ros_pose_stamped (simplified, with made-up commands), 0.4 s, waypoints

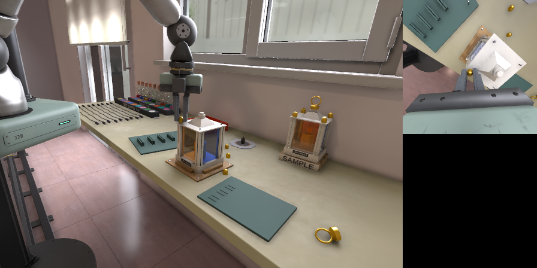R 506 171 889, 0 0 -100, 99 16 0, 14. Base. Camera 715 -400 1052, -23 91 -33, 96 26 5
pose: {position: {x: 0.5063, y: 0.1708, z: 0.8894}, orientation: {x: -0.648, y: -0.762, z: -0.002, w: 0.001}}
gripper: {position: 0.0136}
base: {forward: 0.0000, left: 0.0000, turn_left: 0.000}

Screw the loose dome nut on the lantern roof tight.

pose: {position: {x: 0.5068, y: 0.1709, z: 0.8894}, orientation: {x: -0.915, y: -0.404, z: -0.003, w: 0.001}}
gripper: {position: 0.0000}
base: {forward: -0.0001, left: 0.0001, turn_left: 0.000}
